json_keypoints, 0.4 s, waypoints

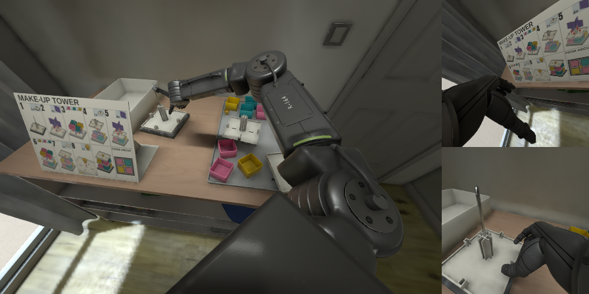R 715 -233 123, 42 34 -84, 62 -78 0, 30, tips 13 10 105, 13 69 106, 6 37 62, -8 34 56, -18 33 50. L 504 264 248, 0 0 -100, -100 0 0, 81, tips 13 10 103, 18 -89 104, 3 -90 105, -11 -90 102, -24 -88 86. Base. Head -38 49. Camera 116 -48 526, 52 -40 -76, -61 -79 0
{"right": {"points": [665.3, -273.4, 224.3, 699.9, -213.6, 123.1, 731.1, -252.7, 123.0], "thumb": [12.6, 10.0, 104.5], "index": [13.1, 68.6, 105.7], "middle": [5.7, 36.9, 62.0], "ring": [-8.1, 33.6, 55.6], "little": [-18.1, 32.5, 50.3]}, "left": {"points": [503.7, 264.2, 367.6, 453.2, 264.3, 247.7, 553.8, 264.3, 247.5], "thumb": [12.7, 10.3, 103.3], "index": [17.8, -89.0, 104.3], "middle": [3.3, -89.5, 105.3], "ring": [-10.6, -90.1, 102.1], "little": [-23.7, -87.9, 85.7]}, "base": [0.0, 0.0, 0.000], "head": [-0.662, 0.854]}

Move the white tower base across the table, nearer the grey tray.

{"right": {"points": [721.9, -246.3, 181.3, 760.5, -187.6, 80.9, 789.6, -228.0, 80.8], "thumb": [12.6, 10.3, 104.5], "index": [13.1, 68.4, 105.7], "middle": [5.7, 36.9, 62.1], "little": [-18.0, 32.5, 50.4]}, "left": {"points": [503.6, 264.4, 367.6, 453.2, 264.3, 247.6, 553.8, 264.3, 247.5]}, "base": [0.1, 0.0, 0.000], "head": [-0.660, 0.853]}
